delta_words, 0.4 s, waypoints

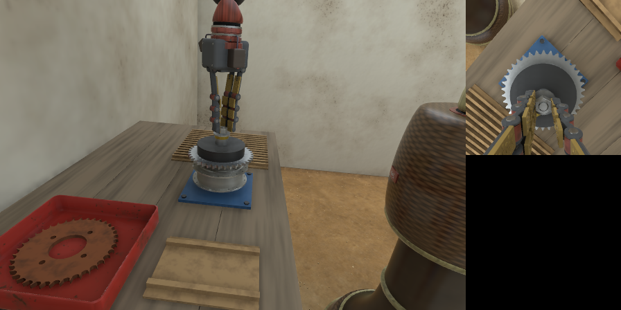R -14 180 597, 0 100 0, -76 0 -65, 21. Camera 356, 2 40 92, 100 -6 0

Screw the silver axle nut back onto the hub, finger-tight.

R right 0 cw 17 close 6
